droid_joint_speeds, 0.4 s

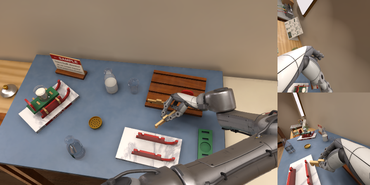R joints 36 80 -88 83 3 44 103, 482 -399 116, -30 63 -72, 90 44 1, 3, tips 17 40 135, 26 58 136, 6 60 135, -11 46 60. L joints 25 71 28 116 -101 76 -67, 551 348 654, 58 -80 -17, -72 -60 35, 104, tips 9 10 133, 25 -112 135, 6 -113 135, -11 -113 131. Torso joints 908. Camera 28 -282 996, 55 -2 -83, -11 -99 -5

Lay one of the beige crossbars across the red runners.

[0.27, -0.14, -0.20, -0.03, -0.45, 0.32, 0.07, 1.00, 0.000, 0.000, 0.000, 0.000, 0.000, 0.000, 0.000, 0.000, 0.000, 0.000, 0.000, 0.000, 0.00, 0.00, 0.00, 0.00, 0.00, 0.00, 0.00, 0.00, 0.000, 0.000, 0.000, 0.000, 0.000, 0.000, 0.000, 0.000, 0.000, 0.000, 0.000, 0.000, 0.000]
